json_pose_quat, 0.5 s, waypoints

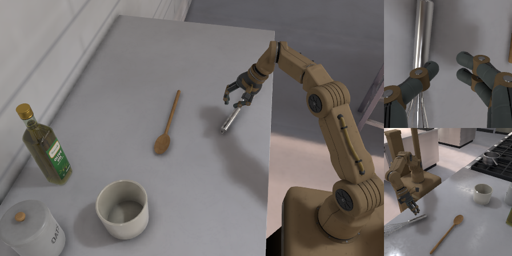R 379 -321 85, 46 5 -88, 88 -11 46, 17, tips 0 -16 122, 10 15 123, -10 15 123. Camera 368 451 837, 12 -64 -76, -98 -18 0
{"arm": {"position": [0.379, -0.321, 0.085], "rotation": [0.142, 0.719, 0.653, 0.193], "gripper": 0.017, "thumb": [0.000, -0.016, 0.122], "index": [0.010, 0.015, 0.123], "middle": [-0.010, 0.015, 0.123]}}

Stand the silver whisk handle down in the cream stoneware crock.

{"arm": {"position": [0.343, -0.353, 0.067], "rotation": [0.087, 0.790, 0.581, 0.176], "gripper": 0.044, "thumb": [0.000, -0.030, 0.122], "index": [0.010, 0.028, 0.123], "middle": [-0.010, 0.029, 0.123]}}
